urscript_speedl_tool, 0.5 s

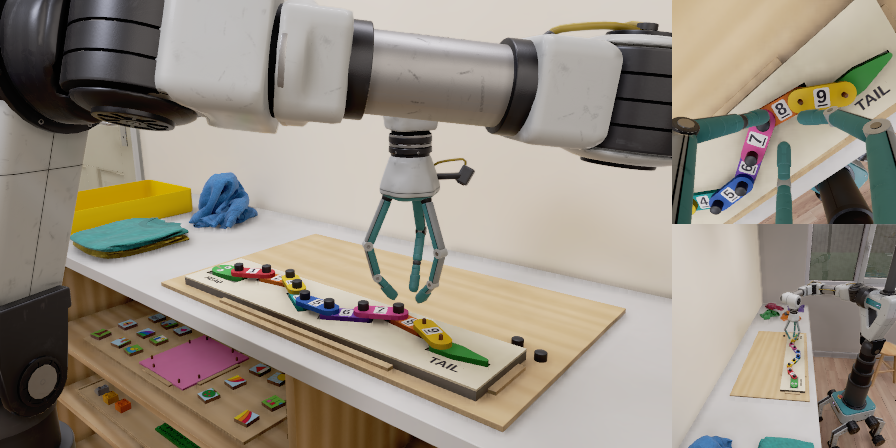R 100 324 805, 0 100 0, -40 0 -92, 34, tips 0 -25 200, 20 12 199, -20 11 200. Base. Camera 409, -1 26 96, 100 2 0

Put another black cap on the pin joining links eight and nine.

speedl(in_tool([0.222, -0.047, 0.056, -0.01, -0.01, 0.26]), a=5)
rq_move(207)
set_thumb([0.000, 0.000, 0.000])
set_index([0.000, 0.000, 0.000])
set_middle([0.000, 0.000, 0.000])
set_base([0.001, 0.000, 0.000])
